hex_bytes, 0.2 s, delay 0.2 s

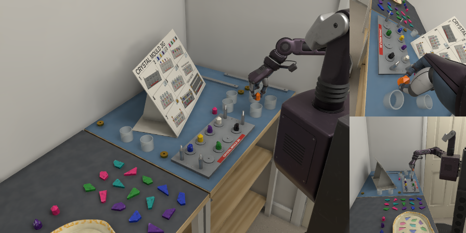R 273 647 1052, 0 100 0, -97 0 -23, 6, tips 13 25 104, 14 50 106, 6 38 52, -8 35 47, -18 35 43. Base. Camera 759, -3 57 82, 100 6 0

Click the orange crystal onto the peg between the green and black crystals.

8F0A0381B8037F8681FFF800800800800800800800800800800800800800800800800800800
